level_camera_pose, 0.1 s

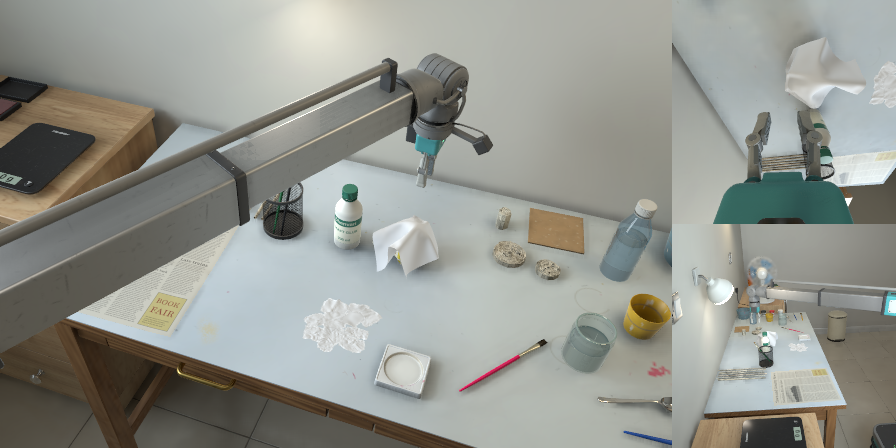R 187 680 880, 0 100 0, -43 0 -90, 30. Camera 843, 2 68 74, 100 -3 0
R547670470500600500457500410030

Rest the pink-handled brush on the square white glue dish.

R548670468500600500452500412030
